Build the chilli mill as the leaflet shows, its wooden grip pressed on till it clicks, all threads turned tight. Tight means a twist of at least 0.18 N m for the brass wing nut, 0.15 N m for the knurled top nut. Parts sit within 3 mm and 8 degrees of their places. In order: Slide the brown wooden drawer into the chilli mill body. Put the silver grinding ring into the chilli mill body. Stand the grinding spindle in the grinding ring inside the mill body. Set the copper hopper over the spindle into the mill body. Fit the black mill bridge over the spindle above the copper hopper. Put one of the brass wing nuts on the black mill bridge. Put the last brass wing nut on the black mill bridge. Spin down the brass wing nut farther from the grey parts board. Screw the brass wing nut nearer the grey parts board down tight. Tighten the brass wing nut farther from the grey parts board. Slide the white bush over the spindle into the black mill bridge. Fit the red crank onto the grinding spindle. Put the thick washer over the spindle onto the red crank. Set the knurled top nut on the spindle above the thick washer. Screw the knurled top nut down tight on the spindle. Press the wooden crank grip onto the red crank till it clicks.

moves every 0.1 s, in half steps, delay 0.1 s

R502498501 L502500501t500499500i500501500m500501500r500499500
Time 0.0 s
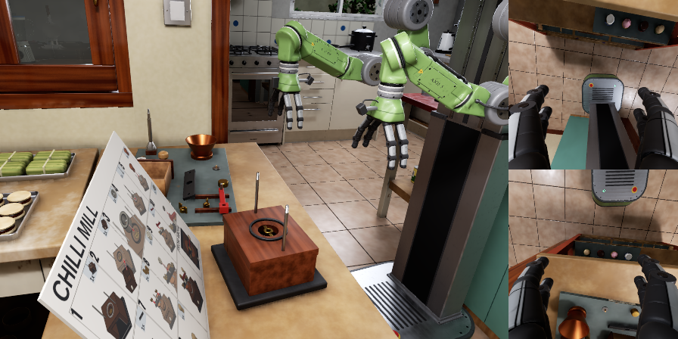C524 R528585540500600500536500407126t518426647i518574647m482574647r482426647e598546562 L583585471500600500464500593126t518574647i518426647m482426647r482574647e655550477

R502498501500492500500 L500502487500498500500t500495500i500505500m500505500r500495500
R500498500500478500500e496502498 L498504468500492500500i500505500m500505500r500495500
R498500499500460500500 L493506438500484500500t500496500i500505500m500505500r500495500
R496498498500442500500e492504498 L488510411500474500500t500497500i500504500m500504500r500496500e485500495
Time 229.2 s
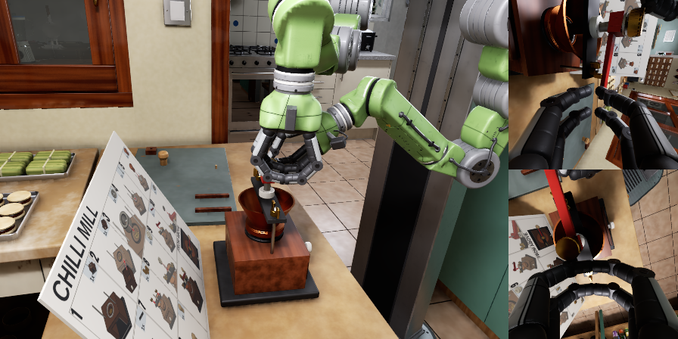C524 R514565384499600500600501490000t519494628i518504629m482505629r482495630e540521456 L510572423416550480452413488004t518510647i518490647m482490647r482510647e629579446

R425502516t500505496i500489492m500488492r500512491
R421500515t499501499i500495497m500494497r500506496
R447498503t499499500i500498499m500496498r500503498
R484496488t500506496i500488492m500486491r500514491
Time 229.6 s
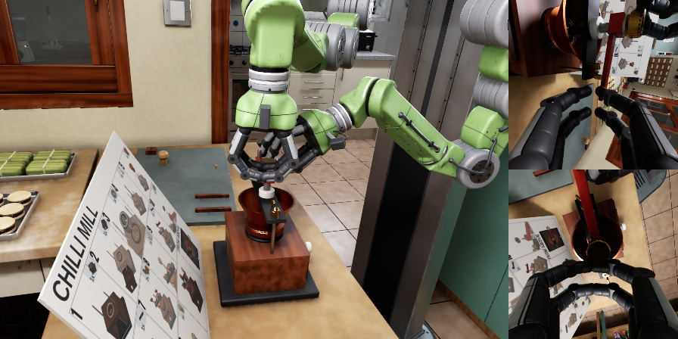C524 R503565386500600501600500490000t519494628i518504629m482505629r482495630e534518455 L510572423416550480452413488004t518510647i518490647m482490647r482510647e628579446

R539496484t500513491i500479483m500478483r500523482
R587496487t500515490i500477481m500476481r500525480
R583500503t500515490
R547498519e525520517 Le497498501
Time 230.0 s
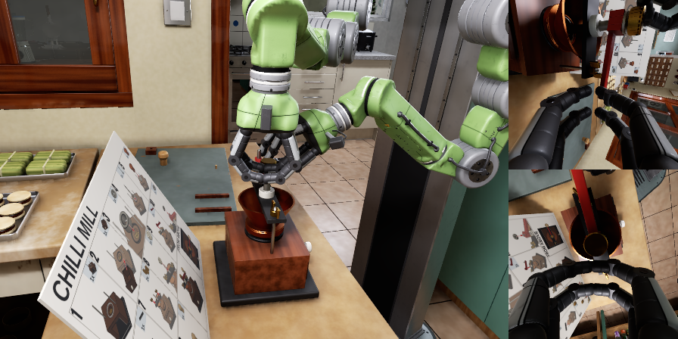C524 R511565383500600500600500490000t518494628i518504629m482505629r482495629e539519454 L510572423416550480451413488004t518510647i518490647m482490647r482510647e629579447

R492500525t500514490i500478482m500477482r500523481
R450500520t500509493i500483487m500482487r500518487
R426502514t500505496i500489492m500488492r500512492
R422502513t500500499i500496497m500494497r500506496
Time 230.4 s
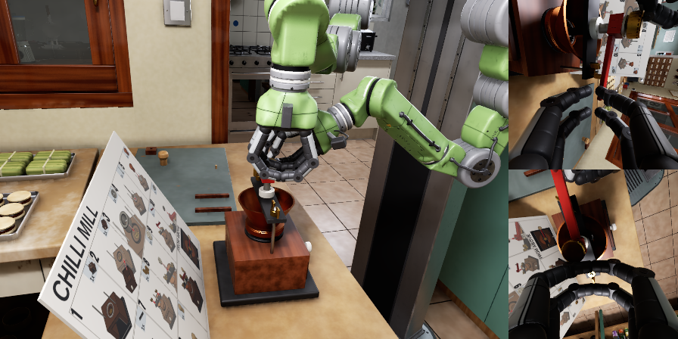C524 R510565385499600500600501490000t518494628i518504629m482505629r482495630e538519456 L510572423416550480452413488004t518510647i518490647m482490647r482510647e629579446

R447498503t500499500i500498499m500496498r500504498
R486496488t500506496i500488492m500486491r500514491
R539496484t500513491i500479483m500478483r500523482
R587498487t500515490i500478481m500476481r500525480
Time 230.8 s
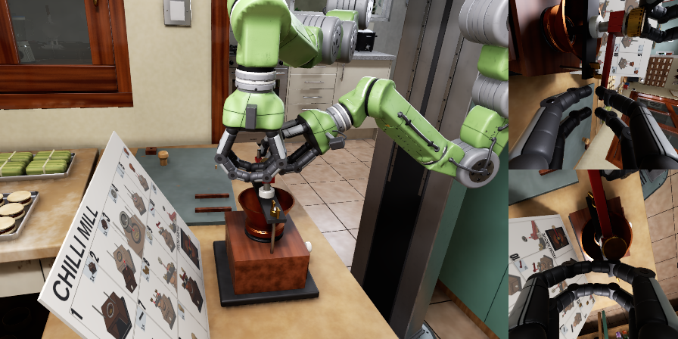C524 R500565385500600501599500490000t518493628i518503629m482505629r482495630e532515454 L509572423416550480451413488004t518510647i518490647m482490647r482510647e629579446

R583500503t500515490m500476481
R547500519i500477481
R491498522t501514490i500478482m500477482r500523481
R451500518t501510494i500484488m500482488r500518487
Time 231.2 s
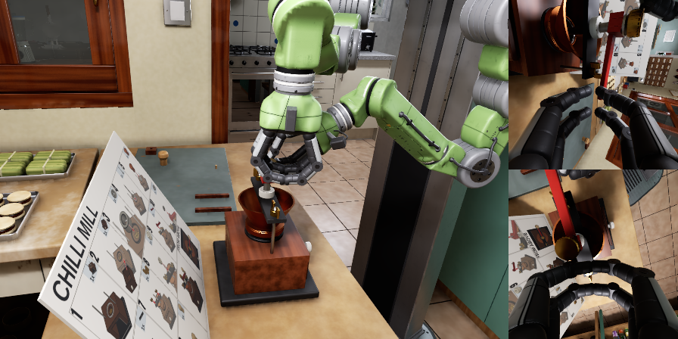C524 R514565384499600500599501490000t518494628i518504629m482505629r482495629e540520455 L510572423416550480452413488004t518510647i518490647m482490647r482510647e629579447

R426500514t500505496i500489492m500488492r500512491
R421502515t500500499i500495497m500494497r500506496
R449498504t500499500i500498499m500496498r500504498
R486496488t500506496i500488492m500487491r500514491
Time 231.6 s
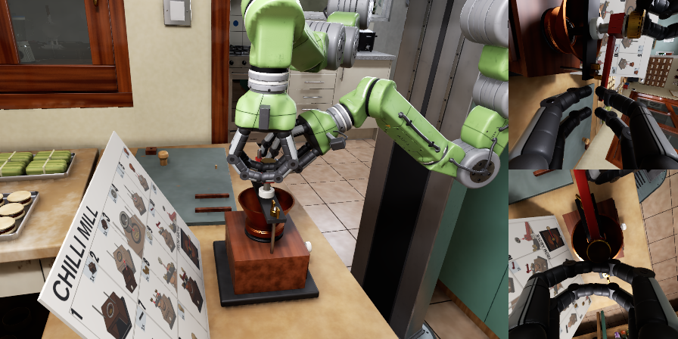C524 R502566386500600500600500490000t518494628i518503629m482505629r482495630e534518455 L510572423416550480452413488004t518510647i518490647m482490647r482510647e629579446

R540496482t500513491i500480484m500478483r500523482
R586496485t500515490i500478481m500476481r500525480
R583500503t500515490i500477481
R546498520m500475481
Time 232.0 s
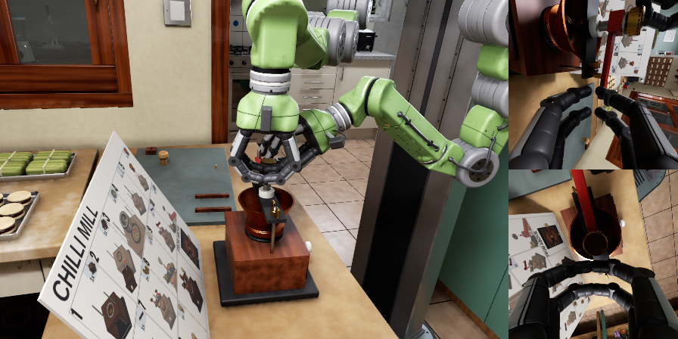C524 R511565383500600500600500490000t519494628i518504629m482505629r482495629e539519454 L510572423416550480452413488004t518510647i518490647m482490647r482510647e629579447

R492500525t500514490i500478482m500477482r500523481
R451500518t500509493i500484487m500482487r500518486
R426500514t500505496i500489492m500488492r500512491
R424500514t500501499i500495497m500494496r500506496
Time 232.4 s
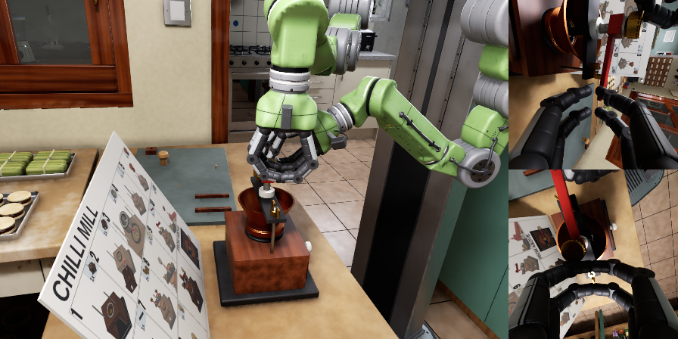C524 R508565385500600500600500490000t519494628i518504629m482505629r482495630e536519455 L510572423416550480452413488004t518510647i518490647m482490647r482510647e629579446

R450498502t500499500i500498499m500497498r500504498
R486496488t500507496i500487492m500487492r500514491
R540496482t500514491i500478483m500478483r500523482
R585498486t500516489i500477481m500476481r500525480
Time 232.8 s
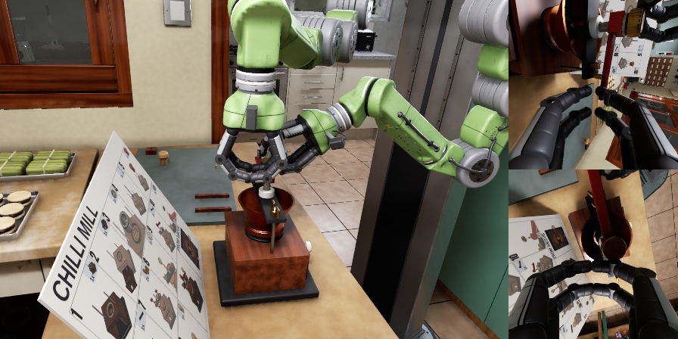C524 R501565384500600500599500490000t519493629i518504629m482506629r482495630e534515453 L509572423416550480452413488004t518510647i518490647m482490647r482510647e629579447

R583500503m500476481
R548498520i500477481m500475481
R516498521t499513490i500478482m500477482r500523481
Rt499509493i500484487m500482487r500518486
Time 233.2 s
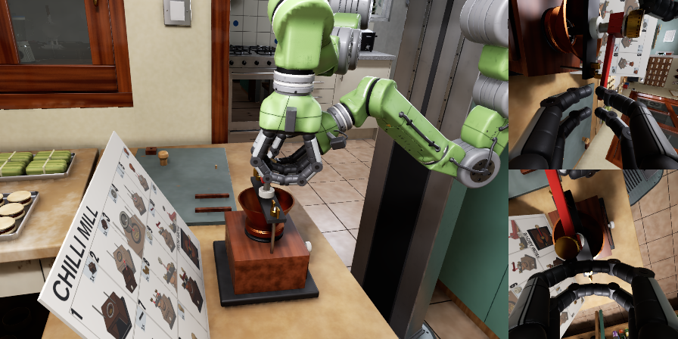C524 R514565384499600500600501490000t519494628i518504629m482505629r482495630e540522456 L510572423416550480452413488004t518510647i518490647m482490647r482510647e629579446

Rt500505496i500489492m500488492r500512491
Rt500501499i500496497m500494496r500506496
R496500507t500497501i500501500m500500499r500500499
R473502513t500497501i500501500
